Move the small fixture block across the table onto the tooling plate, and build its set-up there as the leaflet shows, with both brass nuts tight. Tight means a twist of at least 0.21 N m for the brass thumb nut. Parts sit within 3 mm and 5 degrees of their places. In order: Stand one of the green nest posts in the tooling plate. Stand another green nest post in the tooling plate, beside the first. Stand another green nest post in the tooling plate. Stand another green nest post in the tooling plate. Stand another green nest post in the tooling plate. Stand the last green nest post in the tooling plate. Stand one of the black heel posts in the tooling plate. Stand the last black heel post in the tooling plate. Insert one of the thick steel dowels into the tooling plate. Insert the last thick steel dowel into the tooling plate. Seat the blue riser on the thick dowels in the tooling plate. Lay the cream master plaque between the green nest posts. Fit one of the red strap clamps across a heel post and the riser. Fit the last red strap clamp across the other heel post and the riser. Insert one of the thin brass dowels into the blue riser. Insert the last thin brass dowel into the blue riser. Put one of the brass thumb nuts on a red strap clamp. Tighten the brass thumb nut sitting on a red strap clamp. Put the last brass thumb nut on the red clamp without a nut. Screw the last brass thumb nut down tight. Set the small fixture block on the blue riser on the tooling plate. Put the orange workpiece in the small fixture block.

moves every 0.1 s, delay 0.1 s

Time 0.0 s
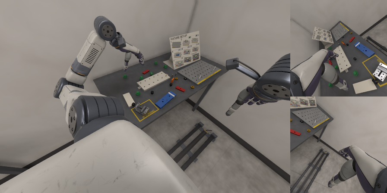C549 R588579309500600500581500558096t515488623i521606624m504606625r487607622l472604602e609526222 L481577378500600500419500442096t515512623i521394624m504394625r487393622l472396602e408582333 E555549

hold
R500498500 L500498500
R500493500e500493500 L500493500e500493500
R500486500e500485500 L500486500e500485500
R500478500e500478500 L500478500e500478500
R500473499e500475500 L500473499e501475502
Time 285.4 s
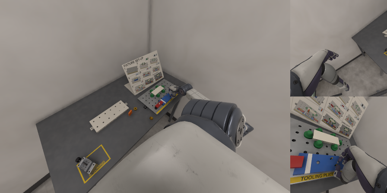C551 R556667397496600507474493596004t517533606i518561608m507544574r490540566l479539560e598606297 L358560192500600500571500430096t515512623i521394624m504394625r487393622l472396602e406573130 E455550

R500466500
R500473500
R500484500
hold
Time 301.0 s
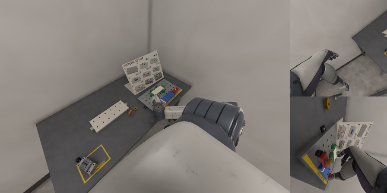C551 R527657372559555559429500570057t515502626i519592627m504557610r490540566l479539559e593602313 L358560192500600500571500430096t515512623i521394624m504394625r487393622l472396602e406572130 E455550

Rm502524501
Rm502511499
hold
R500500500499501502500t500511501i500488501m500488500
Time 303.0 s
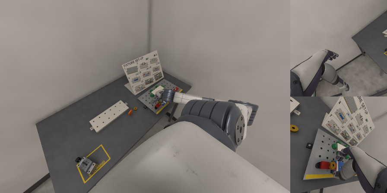C551 R528657373515599508465497594040t515519625i524574626m506574625r490541566l479539560e602594308 L358560192500600500571500430096t515512623i521394624m504394625r487393622l472396602e406572130 E455550

R502500501495506510500
R501500501497503506500
hold
hold
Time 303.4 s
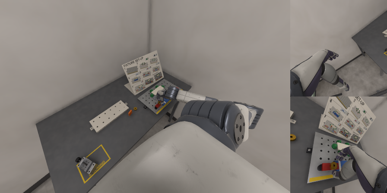C551 R528658373501600500473500596042t515518625i524575626m506575625r490541566l479539560e603593305 L358560192500600500571500430096t515512623i521394624m504394625r487393622l472396602e406572130 E455550

R500500500500500500500
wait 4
R499507499
R499513499
R499517499
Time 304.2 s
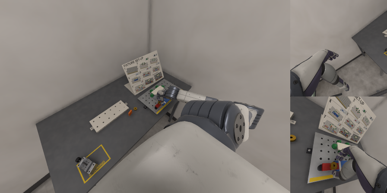C551 R528658373500600500473500596042t515518625i524575626m506575625r490541566l479539560e603594305 L358560192500600500571500430096t515512623i521394624m504394625r487393622l472396602e406572130 E455550

R500515500
R500511499
R500504500
hold
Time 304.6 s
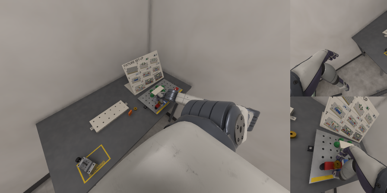C551 R528664373500600500473500596042t515518625i524575626m506575625r490541566l479539560e602597304 L358560192500600500571500430096t515512623i521394624m504394625r487393622l472396602e406572130 E455550

Rt500506500i500495500m500495500
hold
Ri500494500m500495500
Rt500505500i500494500m500495500
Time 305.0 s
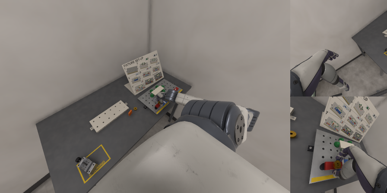C551 R528664373500600500473500596034t515522625i524571626m506572625r490541566l479539560e602597304 L358560192500600500571500430096t515512623i521394624m504394625r487393622l472396602e406572130 E455550

Rt500505500i500494500m500495500
Rt500505500i500494500m500495500
Rt500500499i500494500m500495500
Rt500503499i500498499m500499499
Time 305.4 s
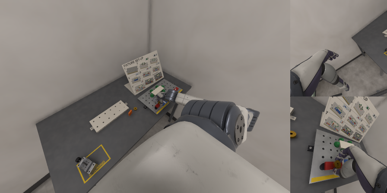C551 R528664373500600500473500596024t515526625i524565626m506566626r490541566l479539560e602597304 L358560192500600500571500430096t515512623i521394624m504394625r487393622l472396602e406572130 E455550

Rt500509498i499496498m500497498r500500498l500500499
Rt501515497i499494498m500495498r500500497l501500497
Rt501516496i499493498m500494498
Ri499492498m500493498r500500497l501500497
Rr500500497
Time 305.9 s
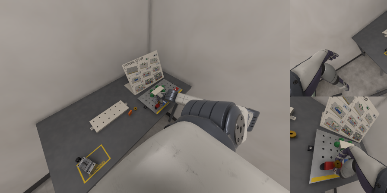C551 R528664373500600500473500596022t516528624i524564626m507565625r490540564l479539557e602597304 L358560192500600500571500430096t515512623i521394624m504394625r487393622l472396602e406572130 E455550

Rl500500498
Rr500500497l500500498
hold
Rm499493497r500500497l500501498
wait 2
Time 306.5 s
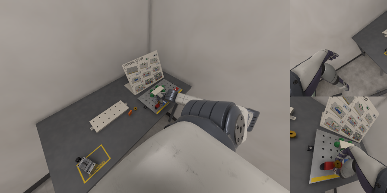C551 R528664373500600500474500596021t516528624i524564625m507565625r491540559l479539554e602597304 L358560192500600500571500430096t515512623i521394624m504394625r487393622l472396602e406572130 E455550

Rr499501499l500501498
R501501500
hold
R501501500500504500500r500501499l500501499
R501501500500523500500e484527490
R500501500500544500500
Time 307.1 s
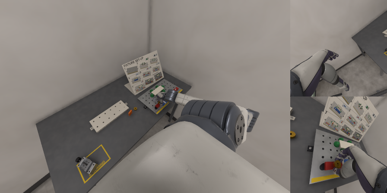C551 R528664373500600500477500597021t516528624i524564625m506565625r490542557l478542551e602597303 L358560192500600500571500430096t515512623i521394624m504394625r487393622l472396602e406572130 E455550

R500500500500557500500r500502499
R500500500500560500500e438557495
R500500501500561500500
R500500500500557499500t500511497i499494498m500495498
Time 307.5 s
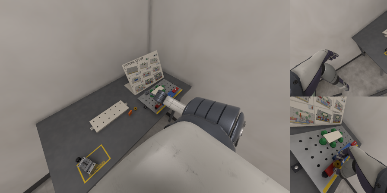C551 R528664373499600500540500592021t516528624i524564625m506565625r490543556l478542551e585618298 L358560192500600500571500430096t515512623i521394624m504394625r487393622l472396602e406572130 E455550

R500498500499537499500t500504499i500499499m500499499
R500496500499514499500t501499500i500502500m500501500r500499500
R501496500500500500500t501497500i500503500m500503500
R501497499500492500500t501495500i500505500m500504500e512494501
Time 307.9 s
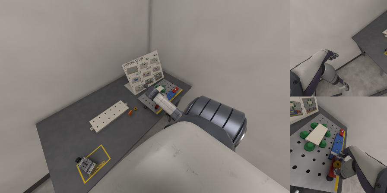C551 R528664373500600500581500559024t515526624i524565625m506566625r490543556l478542551e566628299 L358560192500600500571500430096t515512623i521394624m504394625r487393622l472396602e406572130 E455550

R501499499500474500500m500504500
R500500501500455500500t500498500i500504500m500502500r500499502l500499501
R501501500500443500500r500497503l500499503e566458496
R501500500500440500500i499501500r500499506l501498506
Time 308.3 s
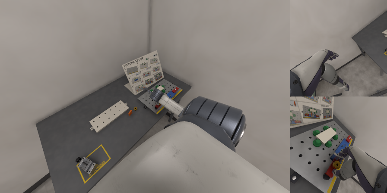C551 R528663373500600500551500586033t515523624i524570625m506570625r490542557l478541551e577623299 L358560192500600500571500430096t515512623i521394624m504394625r487393622l472396602e406573130 E455550

R500500499500439500500r500499504l500499504
R499499500500439501500t500505500i499495500m500495500r500500507l501499506e551428520
R499499500500440501500
R500499500499443501500t500505500i500495500m500495500
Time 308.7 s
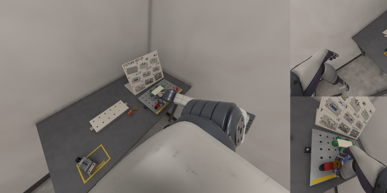C551 R528664373501600499483501599031t515523624i524570625m506569625r490540563l478540557e599601303 L358560192500600500571500430096t515512623i521394624m504394625r487393622l472396602e406572130 E455550

R500499500500461501500t500504500i501500500m500495500
R499499500500482502500t500504500i500499500m500501500
Rt500504499i500497499m500499499
Rt500509497i499494498m500497498r500500497l500500498
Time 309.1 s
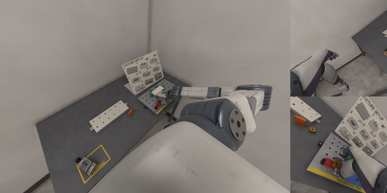C551 R528664373501600500435501576024t515527625i524568626m506565626r490540566l479539560e606576315 L358560192500600500571500430096t515512623i521394624m504394625r487393622l472396602e406572129 E455550

R499500500t501512496i499493498m500493497
Rt501512497r500500497l501500497
Rt501510497i499495499m500494498r500500497
R500500500500510500500t502513497i499495499m500494498r500500497l501500498
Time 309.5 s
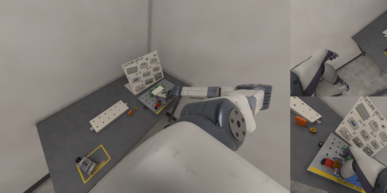C551 R528664373500600500434500575022t515528624i524566625m506565625r490540563l479539557e606576316 L358560192500600500571500430096t515512623i521394624m504394625r487393622l472396602e406572130 E455550

R500500500500529500500t501509498i499497500m500496499r500500497l500500498e495550467
R500500500500548500500r500500497l500500498
R499501500500558500500t501510498i499496499m500495499l500500498e466582460
R499501500500561499500t502512497i499494498m500494498r500501497l500501498
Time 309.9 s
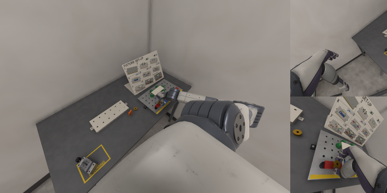C551 R528664373500600499472501596023t515528624i524566626m506565625r491540559l479540554e604592306 L358560192500600500571500430096t515512623i521394624m504394625r487393622l472396602e406573130 E455550

R499501501500562499500t502513496m500493497l500501498
R499501501500562499500t502514496l500501498e434559496
R499500501500563499500m500494498r499501499
R499500500500556499500t502509498i500497500m500496499
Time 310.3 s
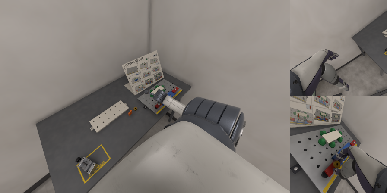C551 R528664373499600499542501591022t514528624i524565625m506565625r491541557l479541552e583619298 L358560192500600500571500429096t515512623i521394624m504394625r487393622l472396602e406573130 E455550

R499500500500534499500t501502500i500499500m500499500r500500501l500500501e460518508
R500499501500512499500t501498500i500501500m500501500r501499501
R500499501500499499500t501496500i500503499m500502499
R501499500500489500500t501496500i500504500m500503499
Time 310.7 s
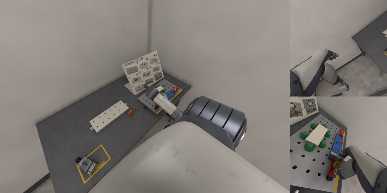C551 R528663373500600500581500559025t514526624i524566625m506567625r491541558l478541552e567628300 L358560192500600500571500430096t515512623i521394624m504394625r487393622l472396602e406572130 E455550

R501500500499470500500i500502500
R501501500499452500500e557469494
R501500500500442500500i500501500m500501500r499499502l501498502
R502500500500440500500r499501505l501498503e566444503
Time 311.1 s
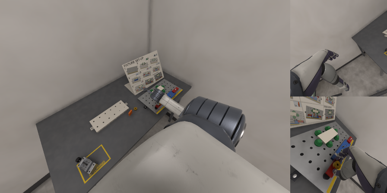C551 R528664373500600499548501588031t515523624i524569625m506569625r491540558l478541553e578623299 L358560192500600500571500430096t515512623i521394624m504394625r487393622l472396602e406573130 E455550

R501500500500439500500r499501505l501498503
R500500500500439501500t500505500i500496500m500496500r500500506l500500505
R500500500500441501500e538419536
R500499500500447501500i500496500
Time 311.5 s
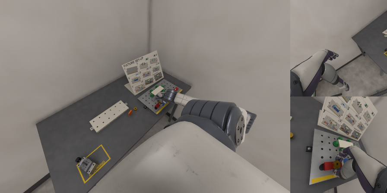C551 R528664373501600499469501595027t515525624i524568625m506568625r490540565l479539558e600600303 L358560192500600500571500430096t515512623i521394624m504394625r487393622l472396602e406573130 E455550

R499498501500466501500t500504500m500496500
R499499501t500499500i499500500m500501501
Rt500505499i499498500m500499500r500500499
Rt501512497i499495499m500497499r500500497l500500498
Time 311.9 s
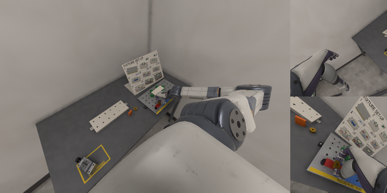C551 R528664373501600500435501576025t515526625i524567625m506565625r490540566l479539559e606577316 L358560192500600500571500430096t515512623i521394624m504394625r487393622l472396602e406572129 E455550

Rt501515496i499493498m500494498l501500497
Rr500500497
Rt501510498i500495499m500495498r500500497l501501497
Rr500500497
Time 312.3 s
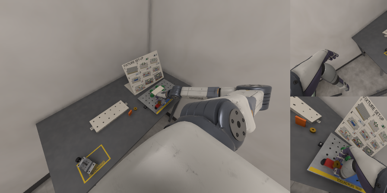C551 R528664373501600500435501576022t515528624i523566625m506565625r490540562l479539556e606577316 L358560192500600500571500430096t515512623i521394624m504394625r487393622l472396602e406572130 E455550

R500500500500505500500t501512497i499494499m500495498r500500497l500500498
R500501500500523500500t500510498i499495499m500496499r500500497l500500498
R500501500500542500500l500500498e487570456
R500501500500556500500t501511497r500501498l500501498
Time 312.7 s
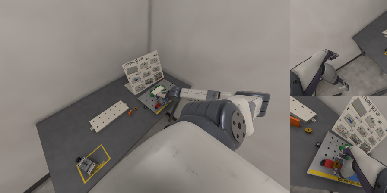C551 R528664373501600499450501586022t514528624i524566625m506565625r491540559l479540553e606582312 L358560192500600500571500430096t515512623i521394624m504394625r487393622l472396602e406572130 E455550

R500501500500560500500t502513496i499494498m500495498
R499501501501562500500t503514496i499493498l500501499e444570482
R499501501501562499500m500494498r499501499l500501499
R499501501500562499500m500495498
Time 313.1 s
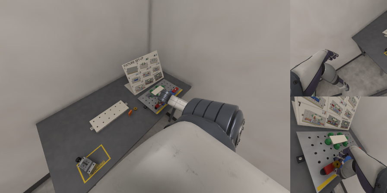C551 R528664373499600500527500596022t514528624i524565625m506564625r491541557l479541552e591612298 L358560192500600500571500430096t515512623i521394624m504394625r487393622l472396602e406572130 E455550

R499500501500560499500t503512497i499495498m500496498e430539509
R499500501500541499500t501504499i499498499m500499499
R499500501500517499500t500499500i500501500m500501500r501499501l500499500
R500499501499501500500t501496500i500503500m500502500
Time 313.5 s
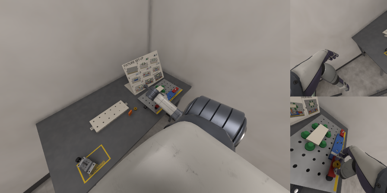C551 R528664373500600500581500559023t513528624i524566625m506566625r490541557l478542551e567628299 L358560192500600500571500430096t515512623i521394624m504394625r487393622l472396602e406572130 E455550

R501499501500493500500t501495500i500504500m500503500
R501499501500476500500m500503500
R501501500500456500500e552473494
R501500500500443500500t501499500r499500503l501499502
